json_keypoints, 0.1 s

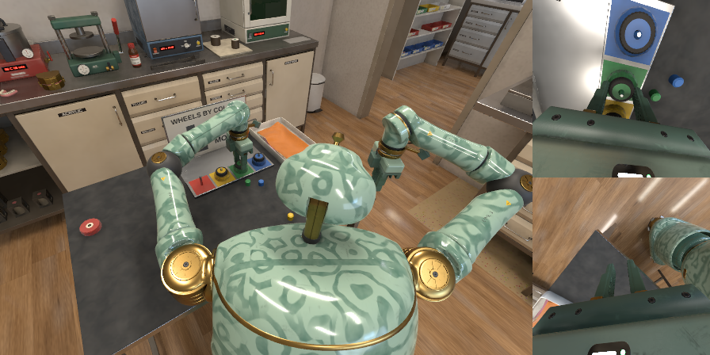R 442 -254 130, 0 0 -100, -100 0 0, 22. L 638 171 44, -1 1 -100, -85 -53 0, 42. Base. Camera -129 101 691, 73 -3 -68, -2 -100 2
{"right": {"points": [441.8, -254.0, 249.6, 463.3, -254.1, 129.7, 421.2, -254.0, 129.6]}, "left": {"points": [639.2, 170.0, 164.2, 612.1, 154.4, 44.3, 664.6, 187.4, 44.2]}, "base": [0.0, 0.0, 0.000]}

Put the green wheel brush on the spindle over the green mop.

{"right": {"points": [441.8, -253.9, 249.7, 463.3, -254.0, 129.7, 421.2, -253.9, 129.6]}, "left": {"points": [638.9, 170.5, 163.5, 597.5, 146.0, 43.6, 678.8, 197.0, 43.5]}, "base": [0.1, 0.2, 0.000]}
